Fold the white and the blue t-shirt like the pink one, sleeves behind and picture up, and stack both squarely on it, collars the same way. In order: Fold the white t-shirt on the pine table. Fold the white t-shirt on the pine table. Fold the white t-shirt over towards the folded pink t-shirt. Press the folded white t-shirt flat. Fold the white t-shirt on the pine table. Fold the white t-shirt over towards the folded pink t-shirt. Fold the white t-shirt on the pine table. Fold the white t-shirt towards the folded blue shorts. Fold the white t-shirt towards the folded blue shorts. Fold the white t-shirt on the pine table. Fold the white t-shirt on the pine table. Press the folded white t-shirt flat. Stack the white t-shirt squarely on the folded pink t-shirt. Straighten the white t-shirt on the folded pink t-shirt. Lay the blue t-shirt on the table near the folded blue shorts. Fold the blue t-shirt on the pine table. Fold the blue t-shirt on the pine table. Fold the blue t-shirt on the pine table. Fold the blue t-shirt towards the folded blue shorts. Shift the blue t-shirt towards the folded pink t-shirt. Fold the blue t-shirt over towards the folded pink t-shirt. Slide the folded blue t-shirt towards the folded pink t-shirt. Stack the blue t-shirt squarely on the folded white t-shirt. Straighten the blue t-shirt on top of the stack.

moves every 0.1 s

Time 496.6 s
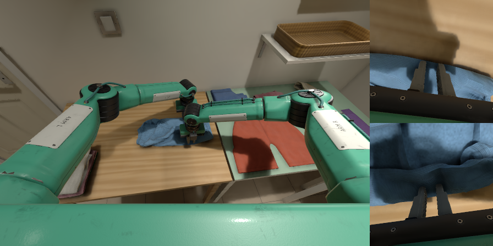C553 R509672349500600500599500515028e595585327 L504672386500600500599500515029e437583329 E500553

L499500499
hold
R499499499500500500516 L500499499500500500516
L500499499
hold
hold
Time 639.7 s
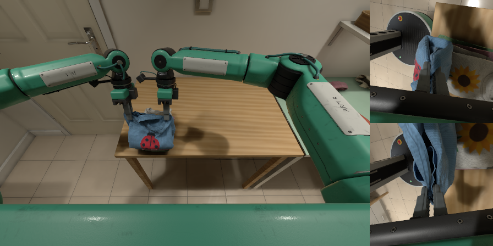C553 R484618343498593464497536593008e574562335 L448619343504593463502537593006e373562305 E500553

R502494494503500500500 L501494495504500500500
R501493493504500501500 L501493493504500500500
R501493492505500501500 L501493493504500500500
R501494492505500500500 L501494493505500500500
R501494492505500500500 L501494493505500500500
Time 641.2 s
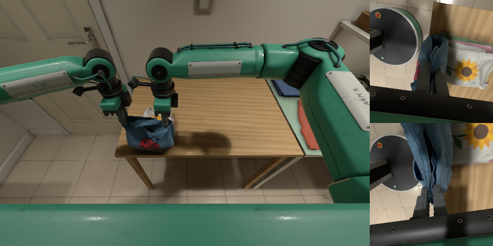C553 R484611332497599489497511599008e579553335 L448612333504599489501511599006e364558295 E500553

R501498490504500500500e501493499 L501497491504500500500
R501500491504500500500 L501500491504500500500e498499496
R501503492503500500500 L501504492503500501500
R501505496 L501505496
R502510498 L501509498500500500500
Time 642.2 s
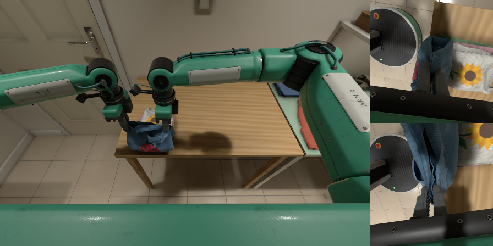C553 R484616331497599488497512599008e579554335 L448618332504599488502512599006e363559295 E500553

R500502507495500500500 L501502506495500500500
R501502507495500500500 L501501506495500500500
R501502507494500500500 L501501506495500500500
R501502506494500500500 L501502506494500500500
R501503507495500500500 L501502506494500500500
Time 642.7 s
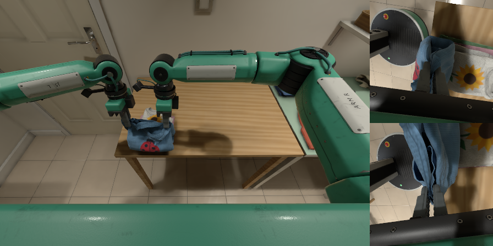C553 R484618335497597478497522597008e578558335 L448619335504597478502522597006e366560298 E500553

R500503507495500500500 L501502506495500500500
R501502507495500500500 L501502506495500500500
R501502507495500500500 L500502506494500501500
R501502507495500501500 L500502507494500501500
R501502507494500501500 L501502507495500500500
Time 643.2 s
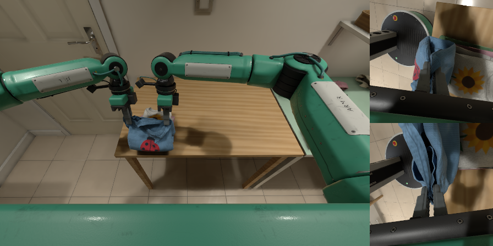C553 R484620339497595468497532595008e577562335 L448621339504595468502532595006e370561302 E500553

R501502507495499500500 L501501506495500500500
R501501505496499500500 L501500505496500500500
R501500503497500500500 L501500503497500500500
R501500501
L501499499
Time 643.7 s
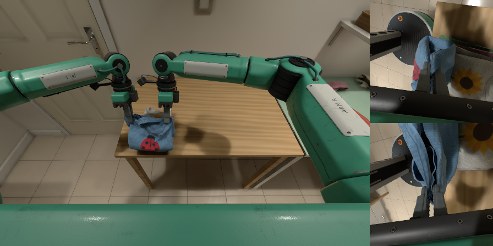C553 R484621342497593462497537593008e575564335 L448621341504593463502537593006e372562304 E500553

hold
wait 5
R502499497 L502499497 B502501500
R503499495 L503499495 B504502500
R504499493 L504499493499500500500 B506503500
R505499491 L505500491 B508504500
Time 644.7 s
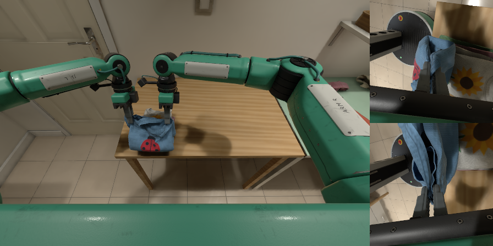C553 R484621340497593463497537593008e576564335 L448621340505593463502537593006e372563304 E500553

R507499489 L506499489 B510505500
R507499488 L507499488 B511506500
R507499487e508497499 L507499487 B512507501
R508499486 L508499486 B513507501
R508499485 L508499485 B513507500
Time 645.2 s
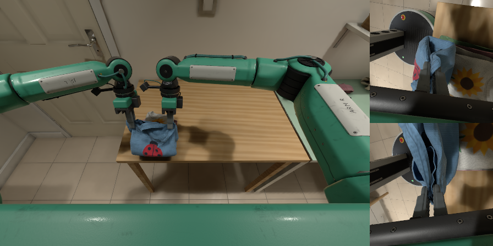C553 R488621334497593463497537593008e581563334 L452621334504593462502538593006e372563304 E500553

R509499485499500500500 L509499485 B514508500
R509498484 L509498485 B514508500
R508499484 L508499485 B514507500
R508499485 L508499485 B514507500
R509499485 L508498485 B513507501
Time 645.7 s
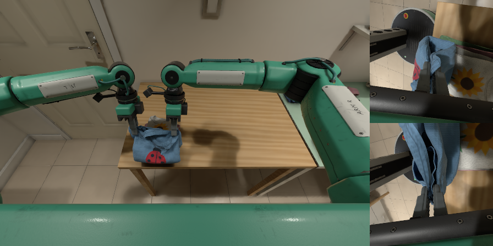C553 R492621327497593462497538593008e586564333 L456622327504593462502538593006e372564304 E500553

R508499487 L507499487 B512507501
R506499488 L506499488 B511506500
R505499489 L506499489 B510505500
R505500491 L506499491 B508504500
R505499493 L505499493 B506503500
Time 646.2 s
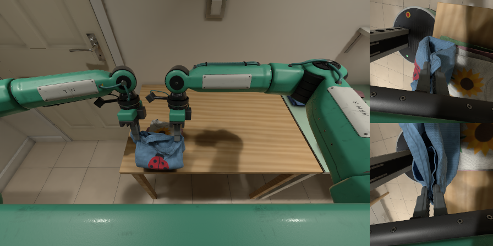C553 R495621321497593462497538593008e590564332 L459622321505592462502538593006e372564304 E500553

R504499495 L503498495 B504502500
R502499496 L502499496
hold
hold
hold
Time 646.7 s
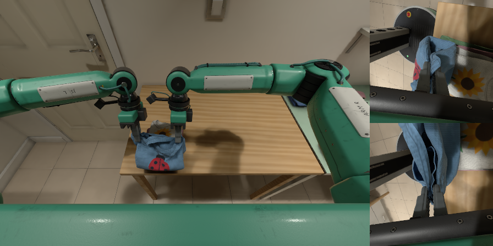C553 R496621320497593462497538593008e590565332 L460621320504593462502538593006e372564304 E500553

hold
hold
R501500502499500500500 L501499502499500500500
R501500505498500500500 L501500505498500500500
R501501509497500500500 L501501508497500500500
R501502511496500500500 L501502510496500500500
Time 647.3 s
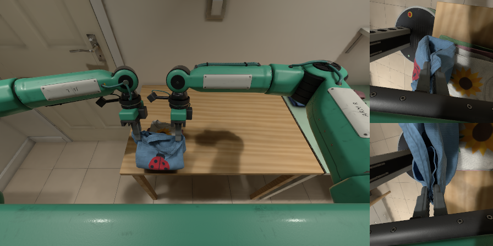C553 R496621323497592460497540592008e590565332 L460622322505591460502540592006e373565305 E500553

R501502512495500500500 L501502512495500500500
R501502512495500500500 L501502512495500500500
R501503512495500500500 L500502512495500501500
R501503512495500500500 L501503511494500501500
R500503512494500500500 L501503511494500500500
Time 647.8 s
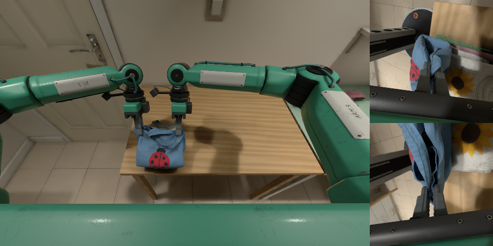C553 R496623330498587451497549587008e587569332 L460624329504587451502549587006e377566309 E500553

R500504511494500500500 L501503511494500500500
R501504511494500500500 L500504511494500500500
R501504511494500500500 L500504510494500500500
R501505511494500500500 L501504510494500500500
R500505511493500500500 L500505510493500500500
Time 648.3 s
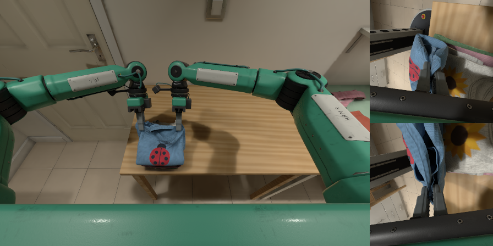C553 R495625336498581441498559581008e583573332 L459626335505581441503559581006e382569312 E500553

R500505511493500500500 L501505510493500500500e514503509
R501506510493499500500 L501505510493500500500e515499510
R501507510494499500500 L501505510493500500500e517499511
R501507510494500500500 L500506510493500501500e517500510
R500506509493500500500 L500506510494500501500e517499510
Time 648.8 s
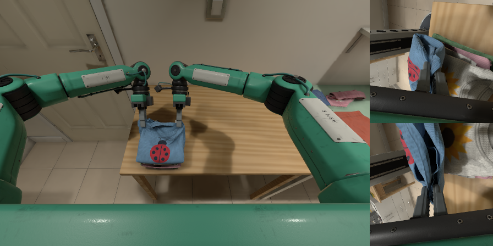C553 R495629342499573431497569573008e576577332 L459630341505572431503569572006e390570317 E500553

R501507509493500500500 L500506510494500500500e518501510
R501508509494500500500 L500507509493501500500e520504510
R501508509494500500500 L500507508493501500500e521504510
R500509508494500500500 L501508508494500500500e520504509
R500509508494500500500 L501508508495500500500e520503509
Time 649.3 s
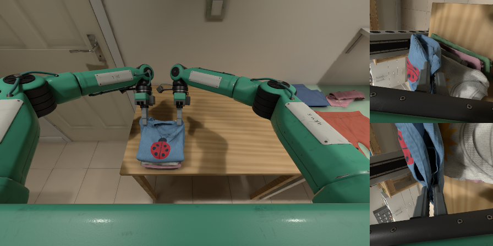C553 R495634347499563423498577563008e568581332 L459634346505563423504577563006e398570321 E500553

R501510507495500500500 L501509507495500500500e521502509
R501509507496500500500 L500509507496500501500e520504508
R501508505497500500500 L500507505497500501500e517505506
R501506502 L501505503498500500500e513504504
R501502500 L501502501e509502503
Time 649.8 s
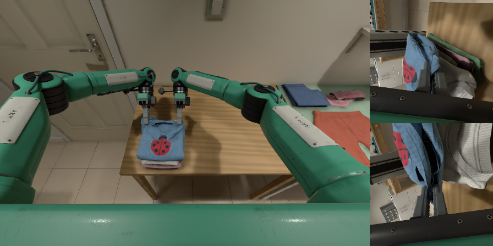C553 R495638351499558418498582558008e560584331 L459638350505558418504582558006e406571324 E500553

R501500499 Le506502502
hold
hold
hold
L501499499499500500500
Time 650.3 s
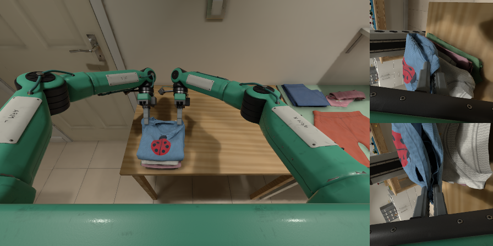C553 R495639351499558418498582558008e560585331 L459639350505558418504582558006e406571325 E500553

hold
hold
hold
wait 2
R501497497 L500496497501500500500
R501493495502500501500 L500493494503500500500
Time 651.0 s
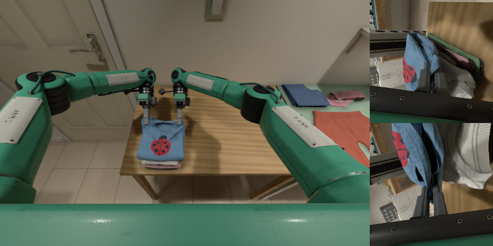C553 R495639351499558418498582558008e560585331 L459639350505557418504582558006e406571324 E500553

R501489492504500501500 L500490492504500500500
R501487490505500500500 L501488490505500500500
R501487489506500500500 L501487490506500500500
R501487489506500500500e515489503 L500487490506500500500
R501486489506500500500 L500487490505499500500
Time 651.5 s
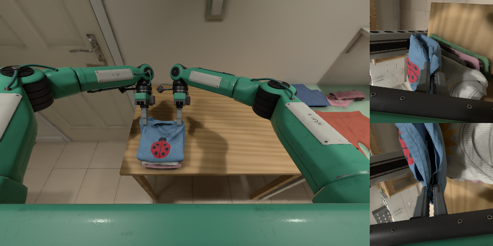C553 R495633346499565424497576565008e570580332 L459633346505565425504575566006e397565322 E500553

R501487489505500500500 L501487489505499500500
R501487489505500501500 L501487489506500500500
R501488488506500501500 L501488488506500500500
R501487488506500500500 L501488488506500500500
R501487488506500500500 L501488488506500500500
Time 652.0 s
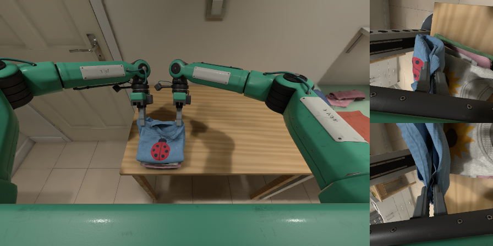C553 R495626341498573432497568573008e578575333 L459627340505573432503568573006e390558318 E500553

R500488488506500500500 L501488489506500500500
R501488488506500500500 L500489489506500500500
R501488488506501500500 L501489488506500500500
R501489487506500500500e509487500 L501489488507500500500
R501490487506500500500e508488500 L501489487507500500500
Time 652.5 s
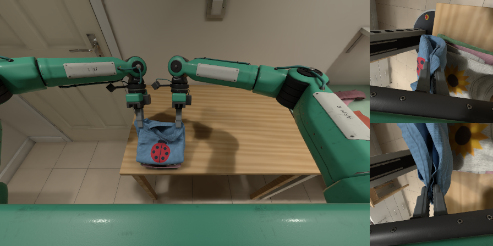C553 R495620335498581441497559581008e584570333 L459621334505581441503559581006e383553314 E500553

R501489487506500500500 L500489487506500500500
R501489487506500500500 L501490488506500500500
R501489487506500500500 L501490488506500500500
R501490487507500500500 L501490488506499500500
R501490486507500500500 L501490487506499500500
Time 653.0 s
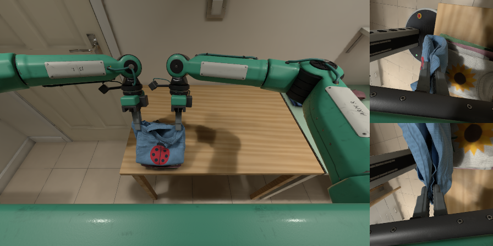C553 R496615329498587451497549587008e588564333 L459616328505587451502549587006e378549309 E500553

R501489486506500501500 L500490487507500500500e493489493
R501489487506500500500 L501490488507500500500
R501490487506500500500 L501490488507500500500
R501490487507500500500 L501490488507500500500
R501490487507500500500 L501491488506500500500
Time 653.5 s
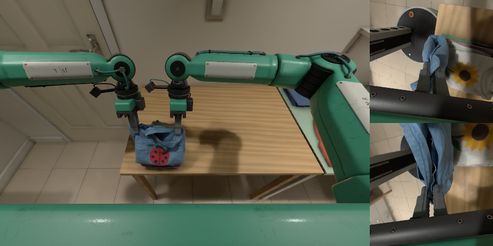C553 R496610322497592462497538592008e590559332 L460612322505592462502538593006e374544305 E500553

R501491486506500500500 L501491487506500500500
R501492485505500500500 L501492486506500500500
R501492485505500500500 L501492485505500500500
R501493484504500500500 L501493485504500500500
R501494483503500500500e500493500 L501494484504500500500
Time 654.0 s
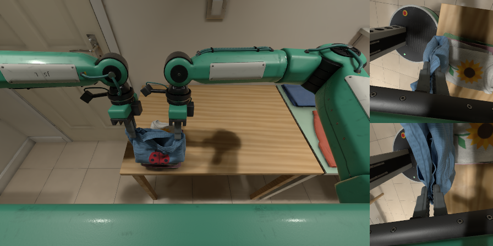C553 R496607315497596471497529596008e591555332 L460608315505596471502529596006e370541301 E500553

R501495483503500500500e499493500 L501495484503500500500
R501496484503500500500e500493500 L500496484503500500500
R501497486 L500497486
R501497490501500500500 L501497489
R501498494
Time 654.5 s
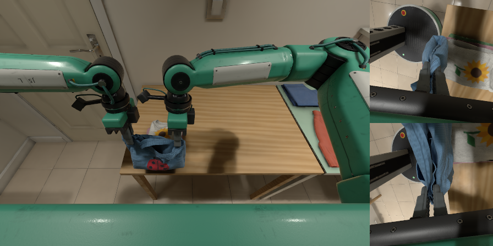C553 R496605308497597475497525597008e591551333 L460606308505597475502525597006e368540299 E500553

hold
L501499499
L501499499501500501500
hold
hold
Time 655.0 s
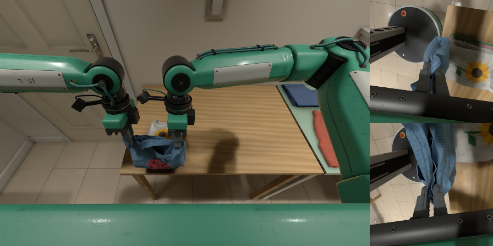C553 R496605307497597475497525597008e591551332 L460606308504597476502524597006e369539299 E500553

hold
hold
hold
hold
hold
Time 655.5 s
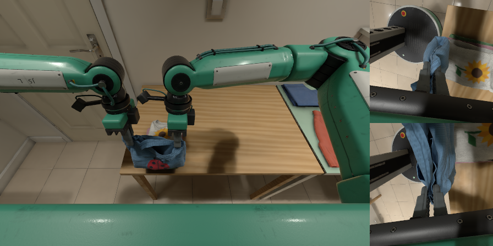C553 R496605307497597475497525597008e591551332 L460606308504597476502524597006e369539299 E500553

hold
hold
hold
hold
R501502499 L501502499
